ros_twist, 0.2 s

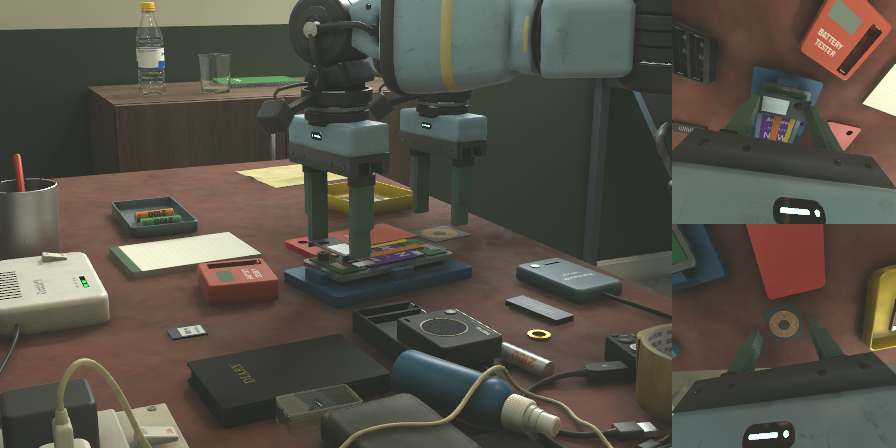R 420 -109 33, 0 0 -100, 18 -98 0, 65. L 616 29 54, 0 1 -100, 19 -98 -1, 65. Camera 954 828 300, -37 -89 -26, -92 39 0

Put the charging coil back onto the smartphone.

right_twist: {linear: {x: 0.000, y: -0.001, z: -0.060}, angular: {x: 0.01, y: 0.04, z: 0.00}}
right_gripper: {position: 0.065}
left_twist: {linear: {x: 0.002, y: 0.005, z: -0.035}, angular: {x: -0.04, y: 0.01, z: 0.00}}
left_gripper: {position: 0.060}
